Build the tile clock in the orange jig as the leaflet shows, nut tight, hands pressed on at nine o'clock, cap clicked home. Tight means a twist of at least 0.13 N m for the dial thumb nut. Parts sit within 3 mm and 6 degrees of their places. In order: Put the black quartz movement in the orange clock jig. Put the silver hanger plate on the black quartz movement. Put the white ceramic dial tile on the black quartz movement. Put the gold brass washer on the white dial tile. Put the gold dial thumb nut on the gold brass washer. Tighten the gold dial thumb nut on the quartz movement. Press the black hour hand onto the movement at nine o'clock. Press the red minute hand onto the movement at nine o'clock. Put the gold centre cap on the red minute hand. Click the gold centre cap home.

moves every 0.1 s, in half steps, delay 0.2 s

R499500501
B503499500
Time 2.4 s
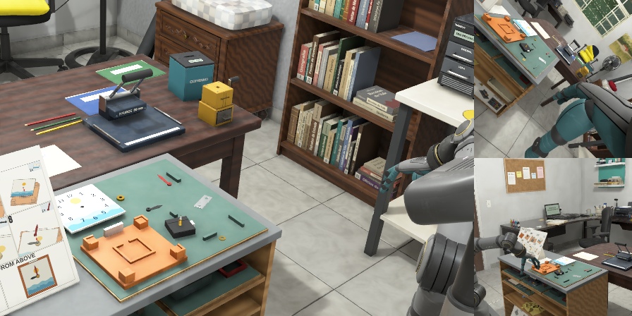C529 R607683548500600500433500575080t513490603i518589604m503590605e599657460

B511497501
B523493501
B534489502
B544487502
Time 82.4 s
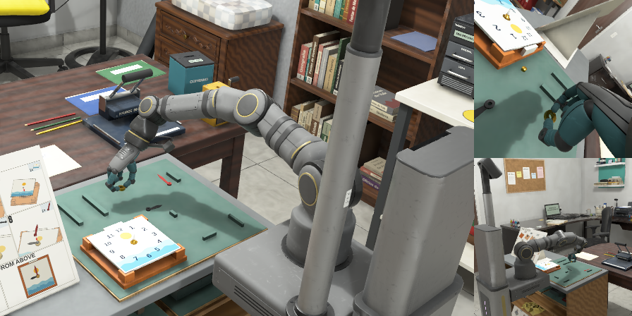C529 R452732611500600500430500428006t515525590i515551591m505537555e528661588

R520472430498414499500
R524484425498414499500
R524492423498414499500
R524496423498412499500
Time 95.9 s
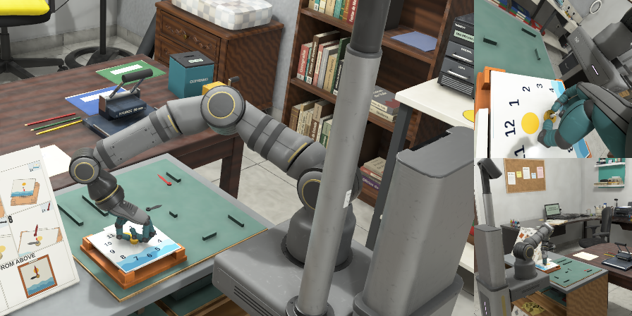C529 R467732557500600500599500486008t515524591i515553592m505537562e510650566

R499500502499586502500t501502498i501497498m500500499
R499500502499606502500t501505498i501496497m500500497
R499498502500618500500
R498498503500624500500t500505499i501494498m500500497
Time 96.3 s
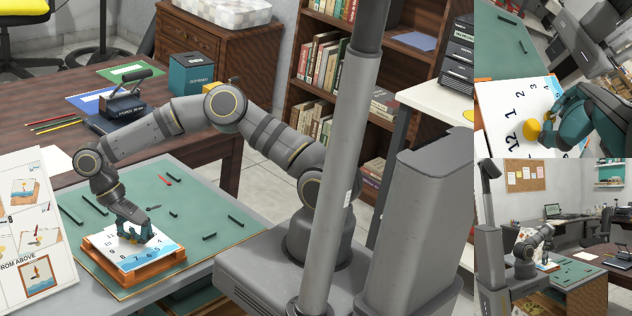C529 R467732557500600500588500453007t514524590i515551592m505537561e513649571

R499498504498628499500t500504499m500500497
R499498504497628500500
R501500506497628500500i501494497m500500497
R501500506499628502500
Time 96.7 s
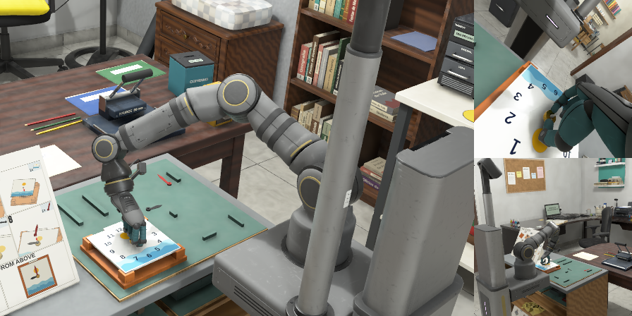C529 R467731557500600501540501408006t514525590i515551592m505537557e522644578

R501500506500630500500
R502500507500630500500m500500498
R502500507498630499500
R504500508497628500500
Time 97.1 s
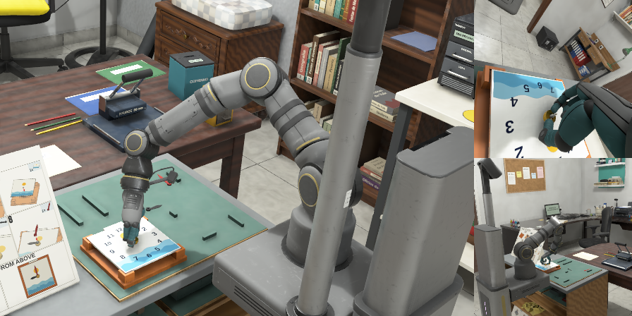C529 R466731557500600501472500404006t514525590i515551592m505537555e534635581

R505500506499628502500m500501499
R505500506500628500500
R505500506500628500500
R506500505500628500500e496474472
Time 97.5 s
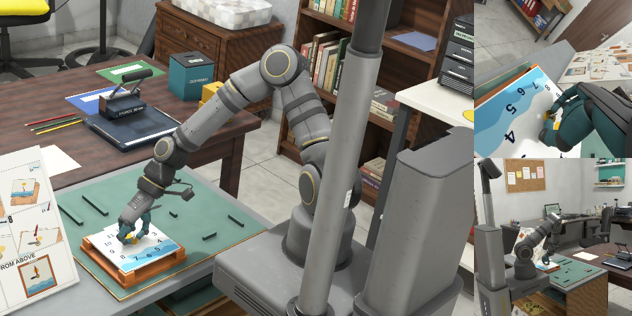C529 R466732557500600500416500445007t514525590i515551592m505537553e541627578

R506500505500628500500e479484471
R508500503500626500500e463492469
R508500503503626500500e449502469
R506500502503626500500e439514468
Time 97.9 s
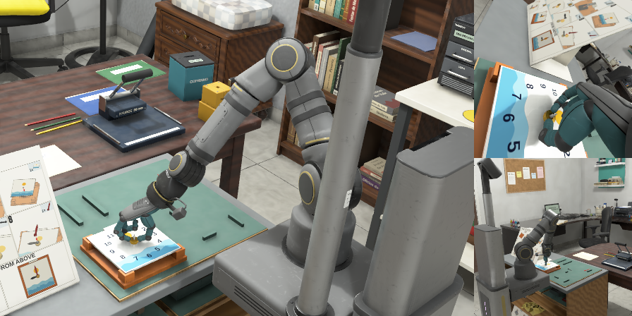C529 R467732558500600499401500512007t514525590i515551592m505538553e539624574

R507500500501628498500
R506500499500628500500
R506500499500628500500
R506500499500628500500e432550481
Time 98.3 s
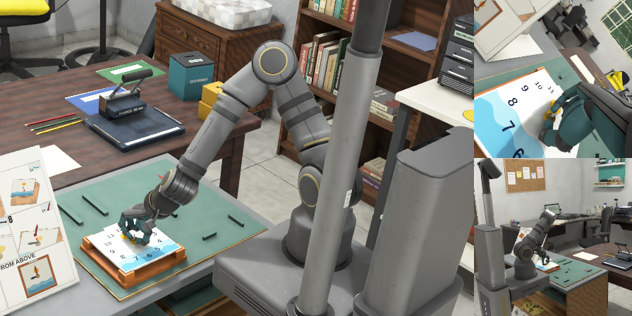C529 R467732558500600500432500573007t515525590i515551592m505538553e529626569

R504500498501628498500
R504500498501626498500
R504500498501626498500
R504500498500624500500
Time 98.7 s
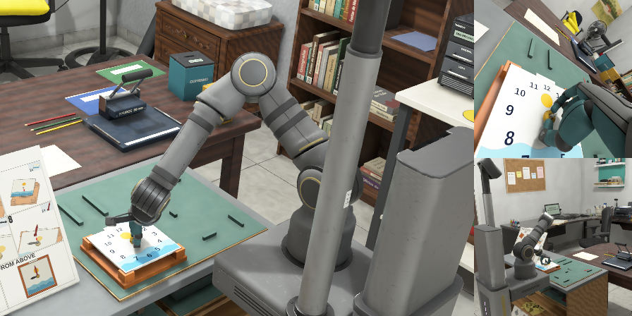C529 R467732558499600500495500600007t514525590i515551592m505538553e519634566

R501500498500620500500
R501500498500608500500
R501500498500590500500
R502500501500560500500
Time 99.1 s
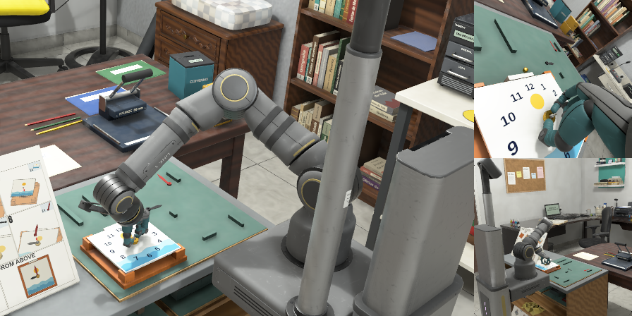C529 R467732557500600500558500581007t514525590i515551592m505538553e512642564

R502500501
hold
hold
hold
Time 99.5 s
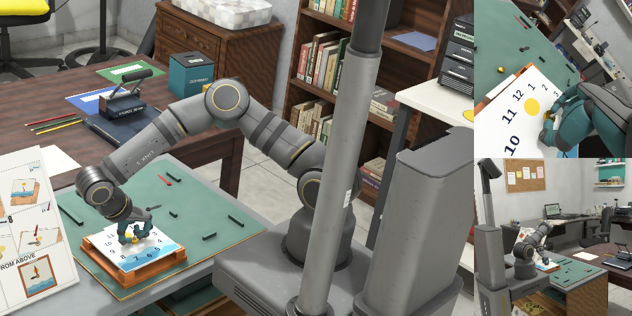C529 R467732557500600500581500558007t514525590i515551592m505538553e511646564

hold
R502498501498496499500t500502499i500497498
R502498501498490499500t500500501i500499500
R502500501498478499500t500499500i500501500
R502500501500462500500t500498500i500502500
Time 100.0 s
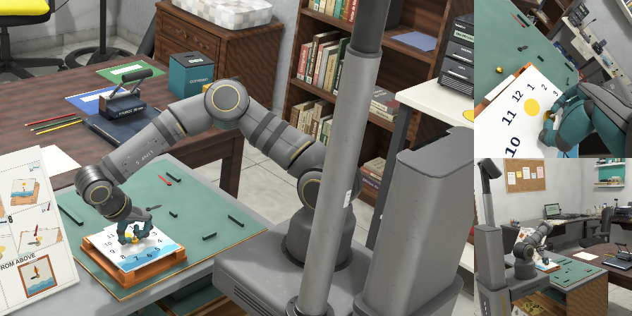C529 R467732557500600500581500559007t515525591i515551592m505538553e511646564

R502498501499438502500t500497501i500503500e515476506
R500496503499412502500t500496501i500503500
R502496504499388502500t499496500i499506500m500499503
R502494504500370500500t499498499m500500505
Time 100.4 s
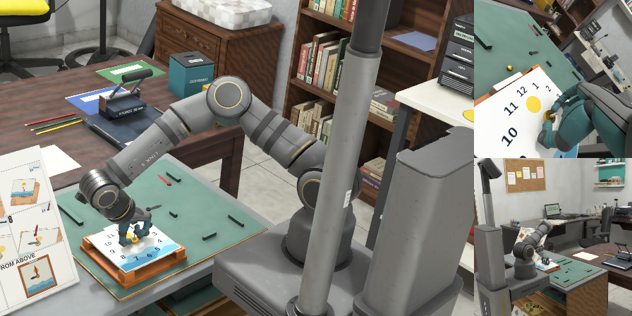C529 R468732557500600500561500579012t514521591i515554592m505538553e513642565

R502496501500358500500m500500505
R502496501500352500500m500500505e567436521
R502498501500350500500m500499504
R502498501500350500500m500499503
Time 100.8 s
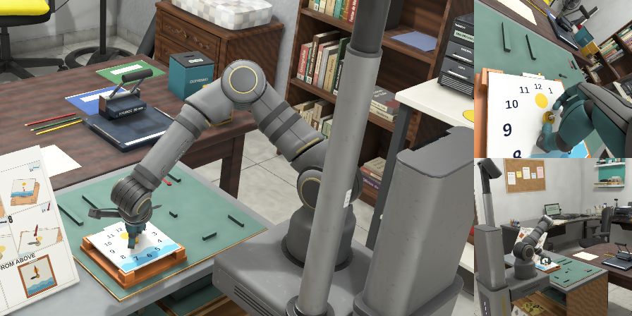C529 R467731558500600499502501600016t514519591i514559592m505537558e518635566

R502500501500350500500m500500502
R503500500500350500500e583464530
R503500502500350500500
R503500502500350500500
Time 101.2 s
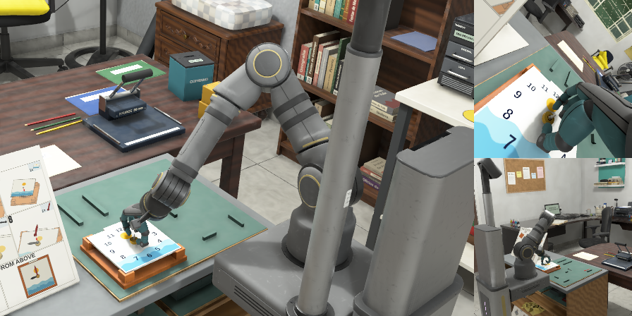C529 R467731558500600499422500562016t514519590i514559592m505537562e533624570

R502500504500350500500
R500500503500350500500
R500500503499350502500
R501500506499350502500e481544531
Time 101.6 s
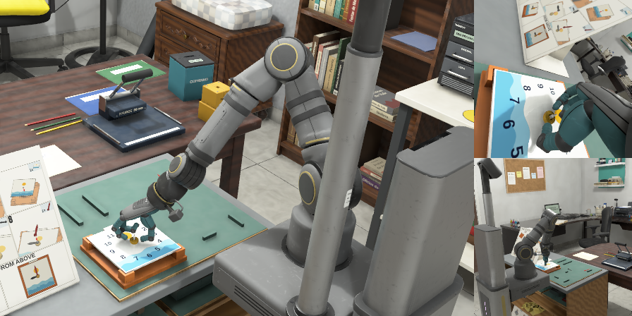C529 R467731557500600500401500485016t514519590i514559592m505537562e541624575

R501500506500350500500
R500500503500350500500
R503500500500350500500
R503500500500350497500
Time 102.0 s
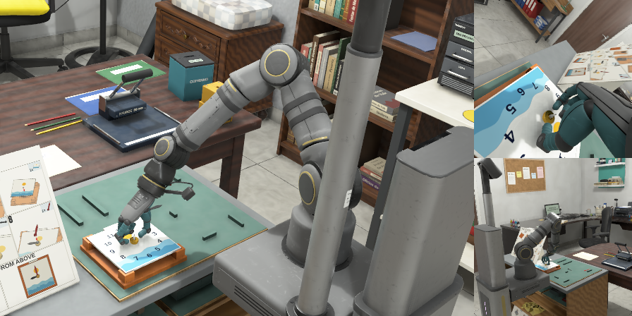C529 R466731557499600500444500417016t514519590i514559592m505537562e536631580

R503498500500350497500
R504498498501350498500
R504498498501350498500
R504498498501352498500
